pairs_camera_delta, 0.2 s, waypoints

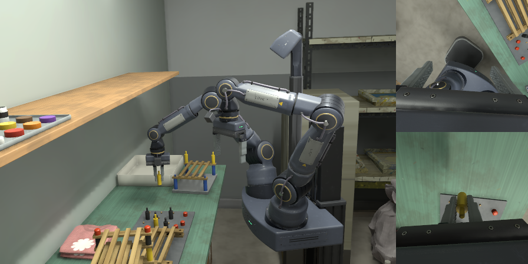R -185 221 1821, 4 97 24, 100 -5 6, 18. L 105 78 1267, 4 97 24, -62 -17 77, 110. Base. Camera 793, -4 -97 -24

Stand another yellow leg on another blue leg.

R: position x=+18 y=-25 z=+48 rotation rx=-0.1 ry=-2.4 rz=-0.7 grip=-18 | L: position x=+0 y=+0 z=+0 | base forward=+0 left=+0 turn_left=+0.0
